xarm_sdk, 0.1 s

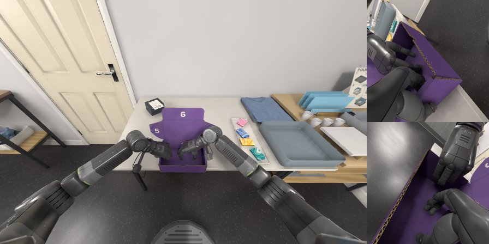R 451 -26 798, 0 0 -100, 10 99 0, 46, tips 15 18 124, 23 79 125, 6 77 125, -10 40 66, -22 39 59. L 449 111 813, 34 13 -93, 3 99 15, 6, tips 16 -34 124, 22 -56 122, 6 -54 120, -11 -47 61, -21 -41 51. Base. Head 0 41. Camera 88 0 1408, 73 0 -68, 0 -100 0
right.set_servo_cartesian([451.1, -25.8, 797.5, 179.8, 0.2, 174.2])
right.set_gripper_position(406)
right.move_thumb(15.2, 17.6, 124.4)
right.move_index(23.1, 79.4, 125.5)
right.move_middle(6.2, 77.3, 125.4)
right.move_ring(-9.8, 40.2, 66.1)
right.move_little(-21.5, 39.2, 59.2)
left.set_servo_cartesian([449.3, 111.0, 813.4, 171.0, 19.7, 175.5])
left.set_gripper_position(51)
left.move_thumb(16.4, -34.4, 123.8)
left.move_index(22.1, -56.0, 122.0)
left.move_middle(5.6, -54.5, 120.0)
left.move_ring(-11.2, -47.4, 61.1)
left.move_little(-21.5, -41.3, 51.3)
base.move(0.0, 0.0, 0.0)
head.move(0.0, 41.3)

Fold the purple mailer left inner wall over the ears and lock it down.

right.set_servo_cartesian([449.2, -28.4, 787.6, 180.1, 0.0, 174.3])
right.set_gripper_position(454)
right.move_thumb(14.3, 13.4, 125.1)
right.move_index(23.0, 80.7, 125.6)
right.move_middle(5.5, 78.0, 125.3)
right.move_ring(-9.8, 40.3, 65.9)
right.move_little(-21.4, 39.2, 59.2)
left.set_servo_cartesian([449.2, 111.3, 812.6, 178.5, 19.6, 178.5])
left.set_gripper_position(0)
left.move_thumb(18.5, -69.3, 105.6)
left.move_index(21.3, -51.9, 120.4)
left.move_middle(5.6, -51.5, 118.0)
left.move_ring(-11.2, -45.4, 60.1)
left.move_little(-21.2, -41.4, 51.2)
base.move(0.0, -0.1, 0.0)
